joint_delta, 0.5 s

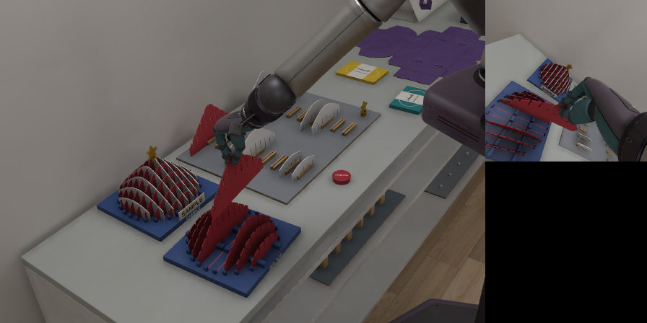R joints -88 54 -23 86 -43 25 91, 327 546 245, 10 -2 -100, 92 39 8, 0, tips 15 38 125, 24 50 126, 6 52 126, -10 41 60, -22 40 55. Torso joints 868. Base. Camera -657 1034 997, 73 -38 -57, -51 -86 -7

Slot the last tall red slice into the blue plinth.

R451618483453494480599500t502507498i499497499m500497499r500500500l500500500 T499 B500500500
